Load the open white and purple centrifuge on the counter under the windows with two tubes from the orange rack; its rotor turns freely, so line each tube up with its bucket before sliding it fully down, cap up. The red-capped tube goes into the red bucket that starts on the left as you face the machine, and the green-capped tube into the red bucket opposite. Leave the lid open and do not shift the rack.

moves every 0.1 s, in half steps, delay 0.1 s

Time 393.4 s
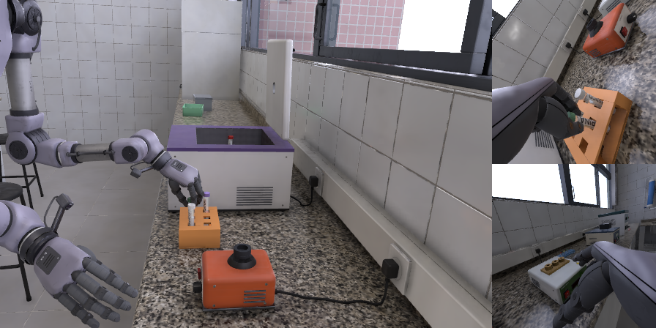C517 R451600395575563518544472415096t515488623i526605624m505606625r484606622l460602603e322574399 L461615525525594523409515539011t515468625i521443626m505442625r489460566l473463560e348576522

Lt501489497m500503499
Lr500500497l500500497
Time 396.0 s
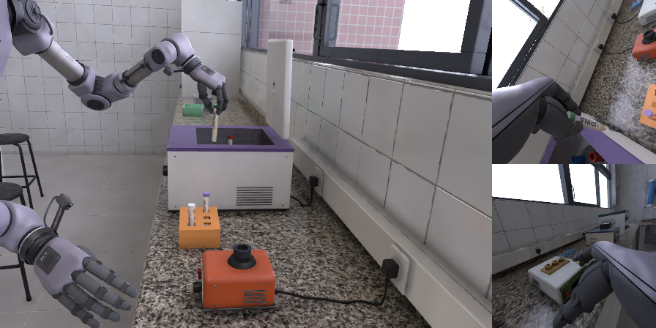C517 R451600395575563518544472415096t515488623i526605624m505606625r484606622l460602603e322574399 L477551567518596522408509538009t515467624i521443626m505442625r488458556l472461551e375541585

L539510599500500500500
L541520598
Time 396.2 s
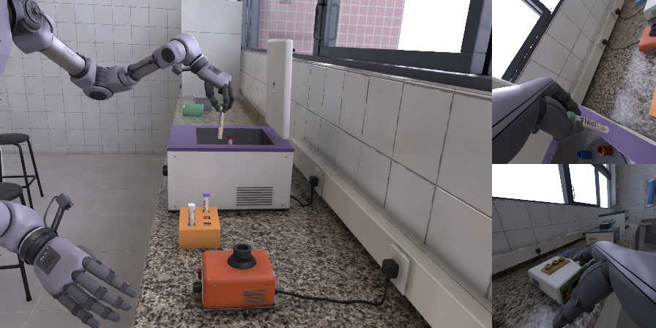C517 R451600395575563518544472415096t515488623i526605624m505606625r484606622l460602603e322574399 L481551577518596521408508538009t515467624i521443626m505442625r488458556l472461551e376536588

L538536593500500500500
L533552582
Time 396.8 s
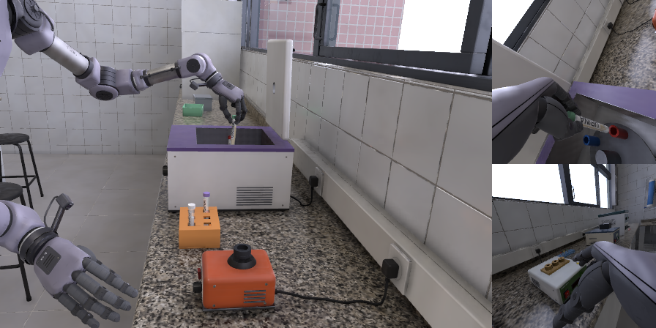C517 R451600395575563518544472415096t515488623i526605624m505606625r484606622l460602603e322574399 L489568597517596521408508538009t515467624i521443626m505442625r488458556l472461551e381538584

L501538502
L502524499
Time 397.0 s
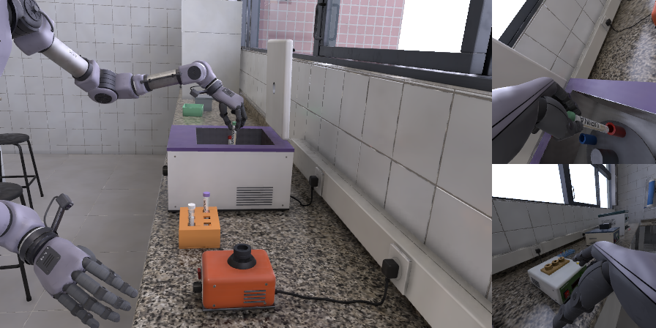C517 R451600395575563518544472415096t515488623i526605624m505606625r484606622l460602603e322574399 L489573597518596521408508538009t515467624i521443626m505442625r488458556l472461551e381540583

L502512499
hold
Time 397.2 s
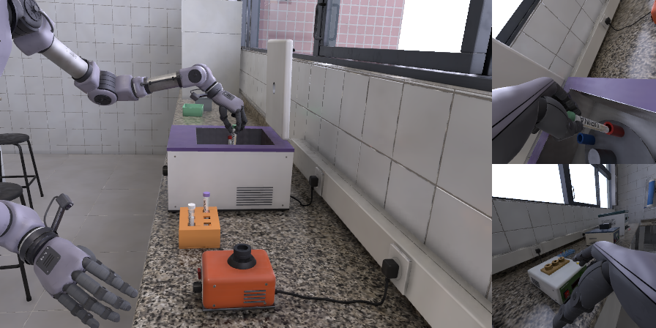C517 R451600395575563518544472415096t515488623i526605624m505606625r484606622l460602603e322574399 L489574597518596521408508538009t515467624i521443626m505442625r488458556l472461551e381541582

hold
hold
hold
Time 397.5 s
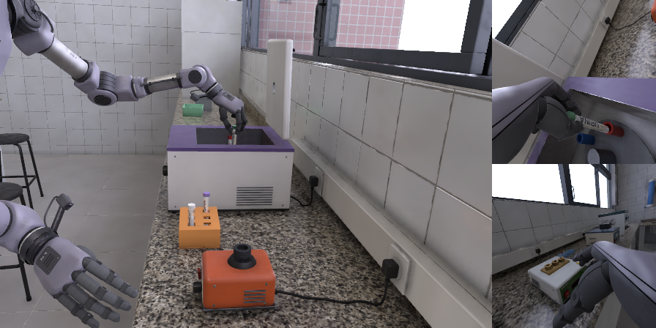C517 R451600395575563518544472415096t515488623i526605624m505606625r484606622l460602603e322574399 L489574597518596521408508538009t515467624i521443626m505442625r488458556l472461551e381541582

L505504497
L509510496
L508510497
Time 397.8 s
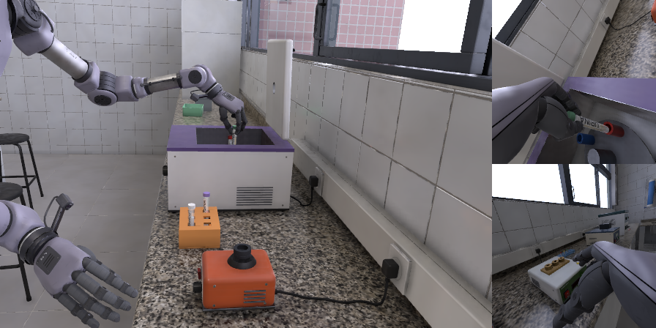C517 R451600395575563518544472415096t515488623i526605624m505606625r484606622l460602603e322574399 L490575596518596521408508538009t515467624i521443626m505442625r488458556l472461551e382542580

L503508501
L500510500
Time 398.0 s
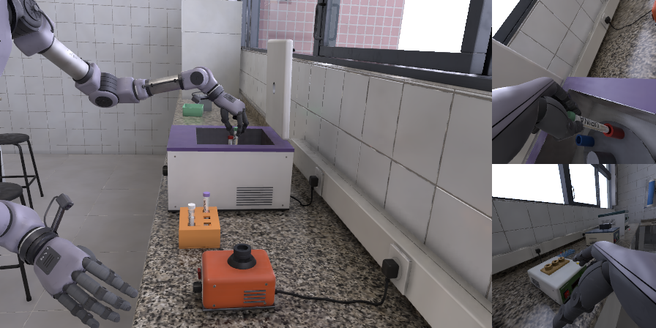C517 R451600394575563518544472415096t515488623i526605624m505606625r484606622l460602603e322574399 L491576596518596521408508538009t515467624i521443626m505442625r488458556l472461551e382542580

L500510500
L499514498
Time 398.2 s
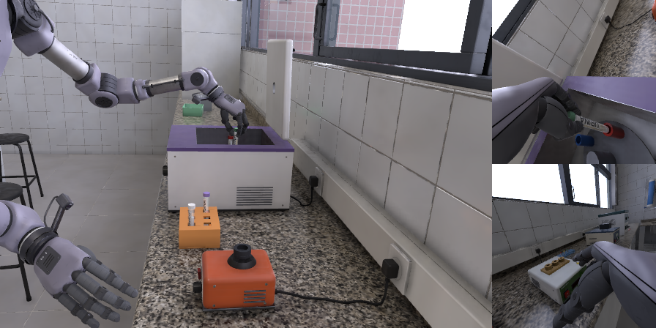C517 R451600395575563518544472415096t515488623i526605624m505606625r484606622l460602603e322574399 L491577596518596521408508538009t515467624i521443626m505442625r488458556l472461551e382543579

L498518501
L498514501
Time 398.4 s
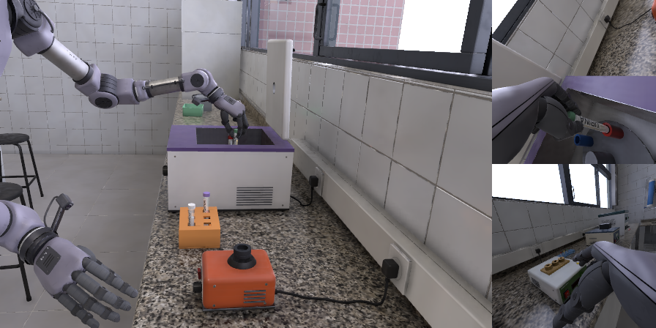C517 R451600395575563518544472415096t515488623i526605624m505606625r484606622l460602603e322574399 L490579596518596521408508538009t515467624i521443626m505442625r488458556l472461551e382543579

hold
hold
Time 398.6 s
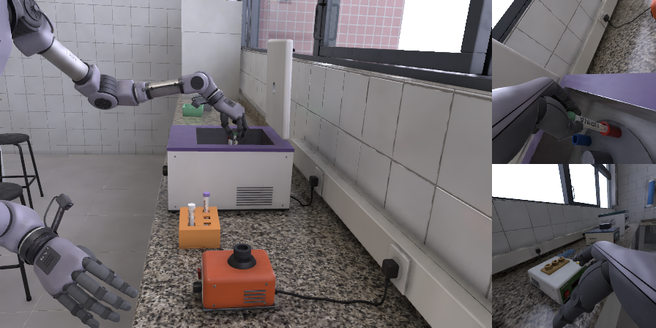C517 R451600395575563518544472415096t515488623i526605624m505606625r484606622l460602603e322574399 L490580596518596521408508538009t515467624i521443626m505442625r488458556l472461551e382544579

hold
hold
L499512498499500498500
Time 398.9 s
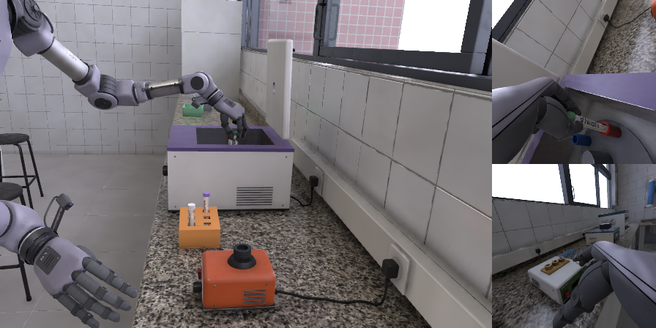C517 R451600395575563518544472415096t515488623i526605624m505606625r484606622l460602603e322574399 L490580596518596521408509538009t515467624i521443626m505442625r488458556l472461551e382544579

L497526499499500496500
L493540500499500496500
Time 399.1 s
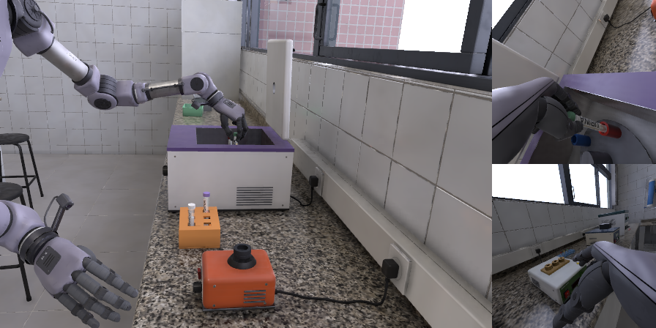C517 R451600395575563518544472415096t515488623i526605624m505606625r484606622l460602603e322574399 L490582596519596521408510538009t515467624i521443626m505442625r488458556l472461551e381544579

L494544502499500496500
L496542501499500496500
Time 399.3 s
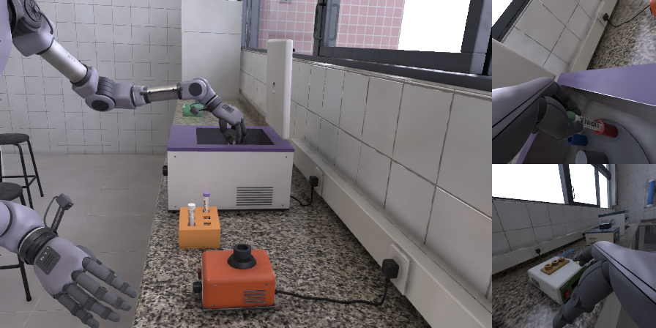C517 R451600395575563518544472415096t515488623i526605624m505606625r484606622l460602603e322574399 L489588597521596521408512538009t515467624i521443626m505442625r488458556l472461551e380546578

L499534498
L500524500
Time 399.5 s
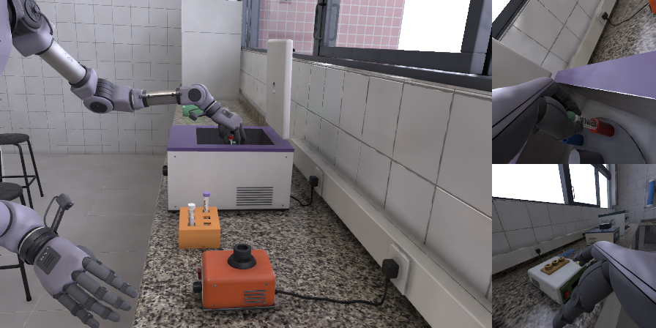C517 R451600395575563518544472415096t515488623i526605624m505606625r484606622l460602603e322574399 L489591596522595521408512538009t515467624i521443626m505442625r488458556l472461551e379547577

L500512500
L500506500
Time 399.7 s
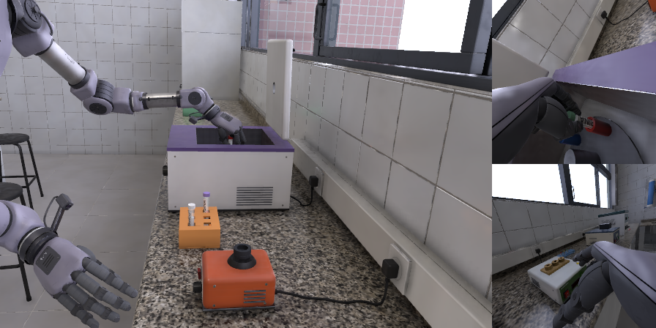C517 R451600395575563518544472415096t515488623i526605624m505606625r484606622l460602603e322574399 L489592596522595521409512538009t515467624i521443626m505442625r488458556l472461551e379548576

hold
hold
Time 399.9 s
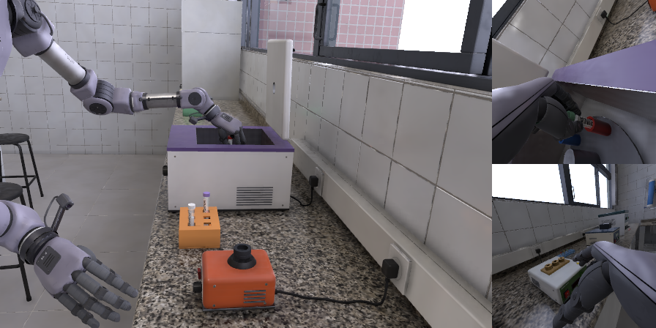C517 R451600395575563518544472415096t515488623i526605624m505606625r484606622l460602603e322574399 L490592596522595521409513538009t515467624i521443626m505442625r488458556l472461551e379548576

hold
Lt500495499i500503499m500502499
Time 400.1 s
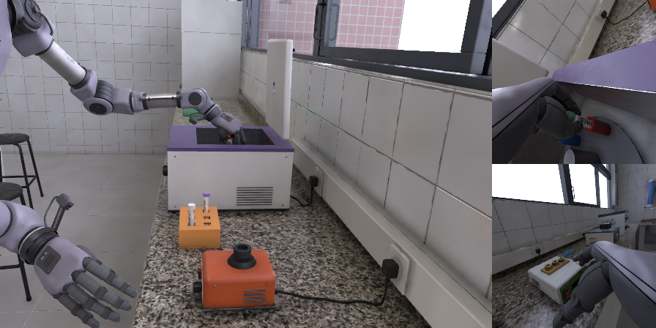C517 R451600395575563518544472415096t515488623i526605624m505606625r484606622l460602603e322574399 L490592596522595521409513538009t514467624i521443626m505442625r488458556l472461551e379548576

Lt501500500i500500501m500501500
Lt500501500i500499500m500499500
Lm500499500
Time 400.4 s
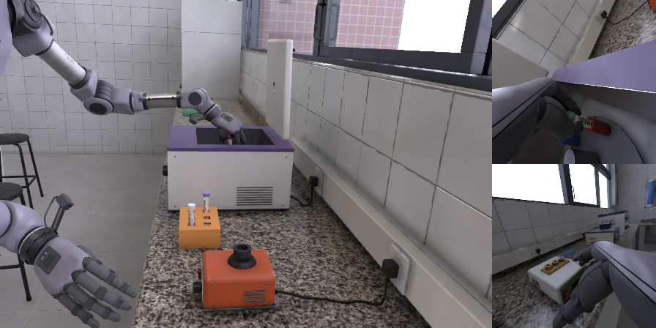C517 R451600395575563518544472415096t515488623i526605624m505606625r484606622l460602603e322574399 L490592596522595521409513538011t515468625i521442627m505441626r488458556l472461551e379548576

Lt500501500i500499499m500498500
Li500498500
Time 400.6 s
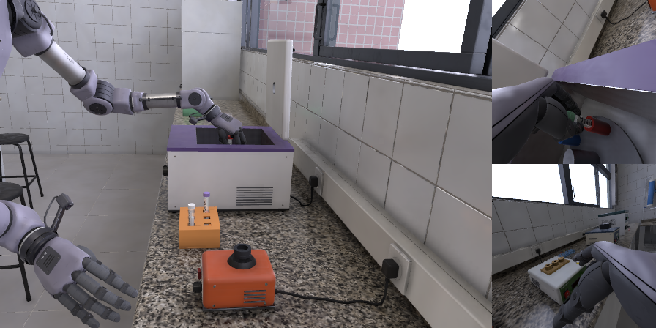C517 R451600395575563518544472415096t515488623i526605624m505606625r484606622l460602603e322574399 L489593596522595521408512538013t514469625i521441626m505440625r488458556l472461551e379548576

Lt500505500i501494500m500495500r500500501
Lt500507500i501490500m500493500r500501505l500501504
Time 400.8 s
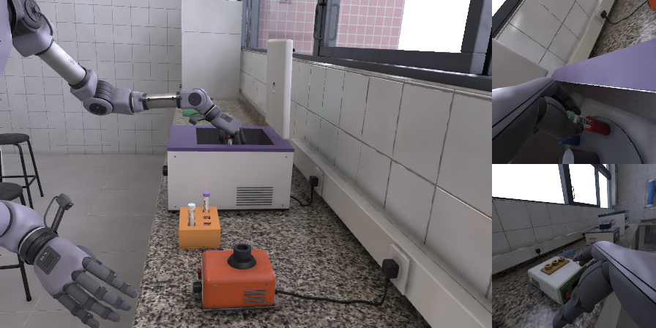C517 R451600395575563518544472415096t515488623i526605624m505606625r484606622l460602603e322574399 L489593596522595521408512538016t514470625i522439626m505439625r488458556l472461551e380548576

Lt500505500m500494500r500501505l501502505
Lt500501500i500496500r500501506l500502505
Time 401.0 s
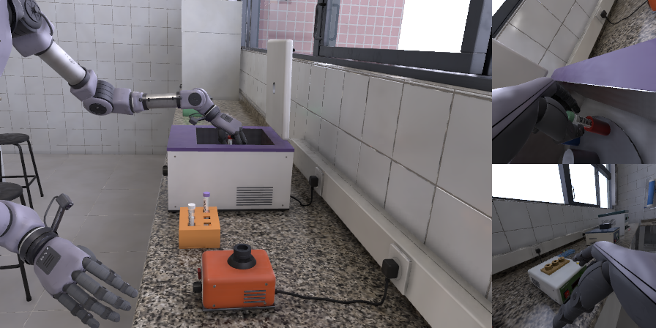C517 R451600395575563518544472415096t515488623i526605624m505606625r484606622l460602603e322574399 L489593596522595521408512538027t514475625i522432626m505434625r488459560l473462555e380548576

Lr500501505l500500504
Lr500501504l500500503
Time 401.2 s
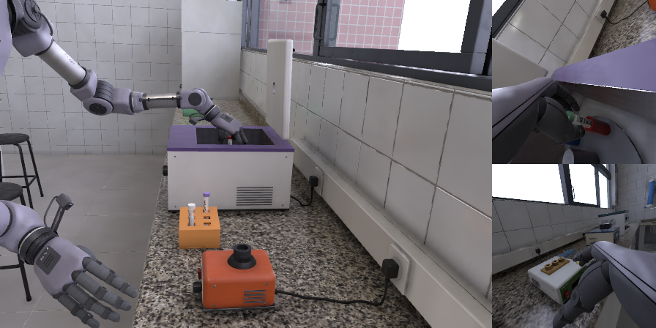C517 R451600395575563518544472415096t515488623i526605624m505606625r484606622l460602603e322574399 L489593596522595521408512538027t514474625i522432626m505433625r489460564l473462558e380548576

L500490500
L500476500r500500501l500500501
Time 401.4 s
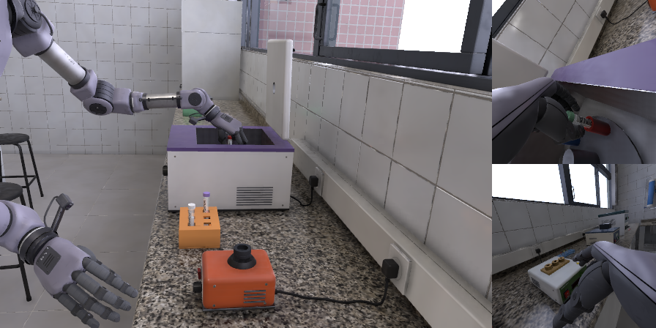C517 R451600394575563518544472415096t515488623i526605624m505606625r484606622l460602603e322574399 L489592596522595521408512538027t515474625i522432626m505433625r489460565l473463559e379548576

L498458501r500500501
L498440501
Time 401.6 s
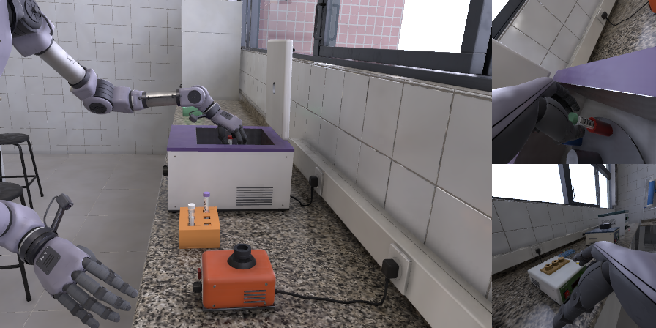C517 R451600395575563518544472415096t515488623i526605624m505606625r484606622l460602603e322574399 L489586596522595521408512538027t515474625i522432626m505433625r489460566l473462559e379546578

L496422498
L488406493
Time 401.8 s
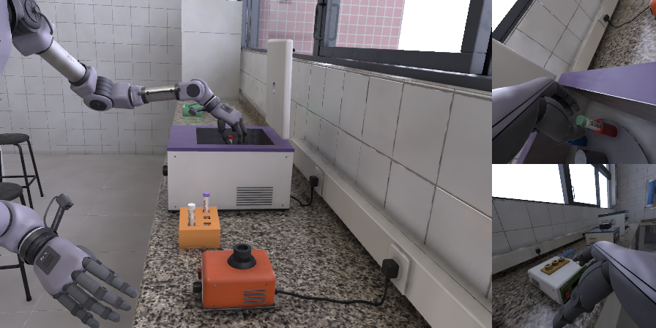C517 R451600395575563518544472415096t515488623i526605624m505606625r484606622l460602603e322574399 L489577596522595521408512538027t515474625i522432626m505433625r489460566l473462559e378543581

L476410489
L467422483
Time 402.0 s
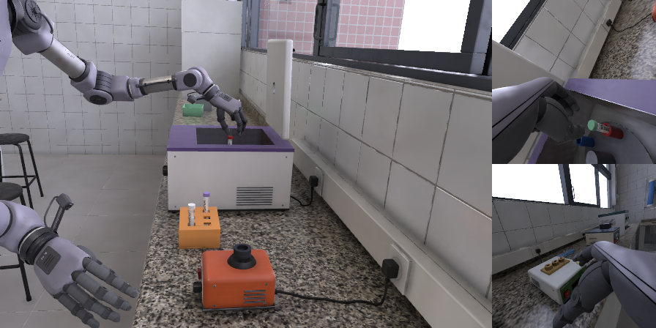C517 R451600395575563518544472415096t515488623i526605624m505606625r484606622l460602603e322574399 L487570595522595521408512538027t515474625i522432626m505433625r489460566l473462559e375538587

L466446482
L473464484
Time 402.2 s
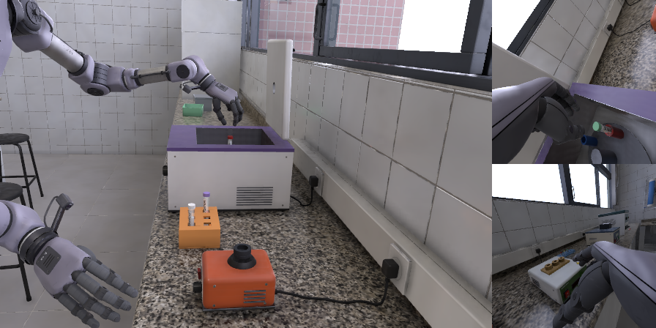C517 R451600395575563518544472415096t515488623i526605624m505606625r484606622l460602603e322574399 L482562593522595521408512538027t515474625i522432626m505433625r489460566l473462559e370531593

L483482489
L492494496
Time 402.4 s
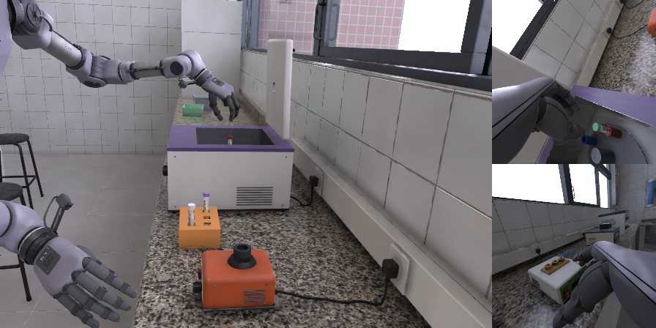C517 R451600395575563518544472415096t515488623i526605624m505606625r484606622l460602603e322574399 L481561592522595521408512538027t515474625i522432626m505433626r489460566l473462559e368527596

hold
L500500500
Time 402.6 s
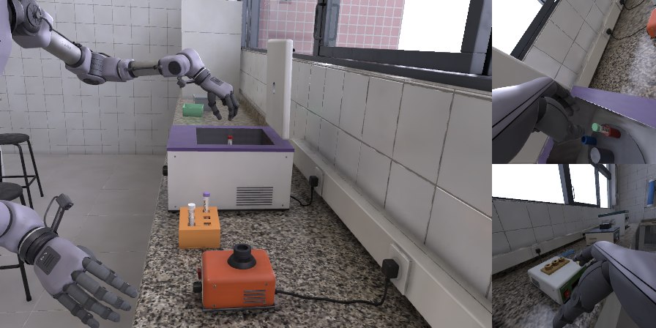C517 R451600395575563518544472415096t515488623i526605624m505606625r484606622l460602603e322574399 L480561592522595521408512538027t515474625i522432626m505433626r489460566l473462559e368526596

hold
hold
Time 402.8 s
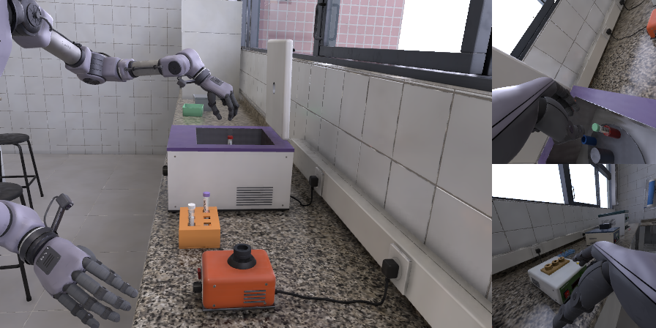C517 R451600395575563518544472415096t515488623i526605624m505606625r484606622l460602603e322574399 L481561592522595521408512538027t515474625i522432626m505433625r489460566l473462559e368526596

hold
hold
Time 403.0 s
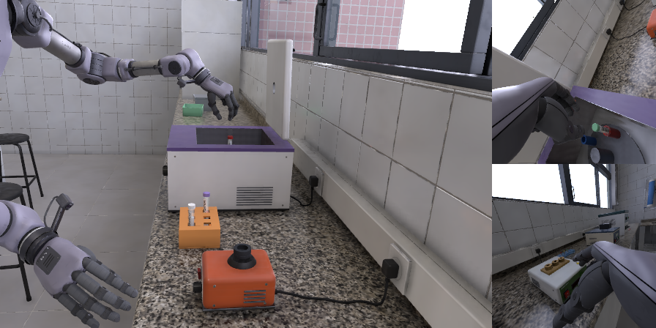C517 R451600395575563518544472415096t515488623i526605624m505606625r484606622l460602603e322574399 L481561592522595521408512538027t515474625i522432626m505433626r489460566l473462559e368526596

hold
hold
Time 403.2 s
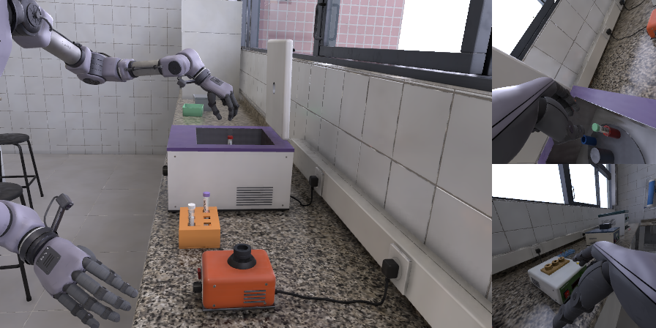C517 R451600395575563518544472415096t515488623i526605624m505606625r484606622l460602603e322574399 L481561592522595521408512538027t515474625i522432626m505433625r489460566l473462559e368526596

hold
hold
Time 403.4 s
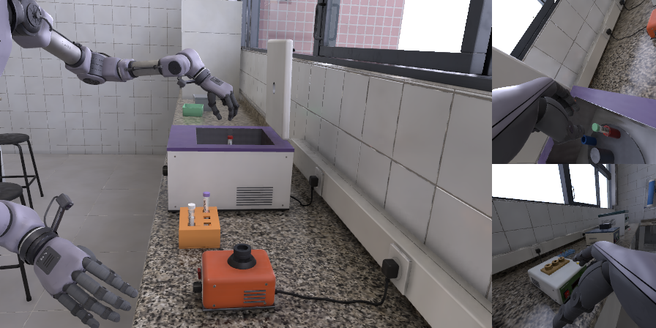C517 R451600395575563518544472415096t515488623i526605624m505606625r484606622l460602603e322574399 L481561592522595521408512538027t515474625i522432626m505433625r489460566l473462559e368526596

done
